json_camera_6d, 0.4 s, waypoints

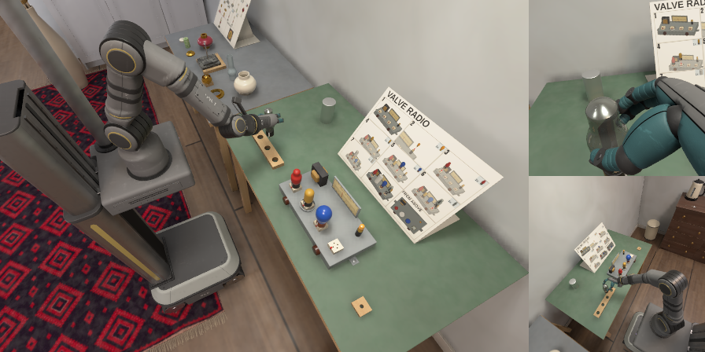R 16 -204 954, 2 -24 97, 100 -4 -3, 35, tips 12 15 104, 20 61 105, 5 64 105. Base. Camera 835, -5 -59 -81
{"arm": {"position": [0.016, -0.204, 0.954], "rotation": [-0.049, -0.970, -0.238, 0.999, -0.043, -0.030], "gripper": 0.035, "thumb": [0.012, 0.015, 0.104], "index": [0.020, 0.061, 0.105], "middle": [0.005, 0.064, 0.105]}, "base": [0.000, 0.000, 0.000]}

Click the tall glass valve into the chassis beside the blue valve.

{"arm": {"position": [0.085, -0.132, 0.828], "rotation": [0.125, -0.957, -0.261, 0.965, 0.178, -0.190], "gripper": 0.020, "thumb": [0.014, 0.037, 0.099], "index": [0.018, 0.051, 0.103], "middle": [0.005, 0.053, 0.102]}, "base": [0.000, 0.000, 0.000]}
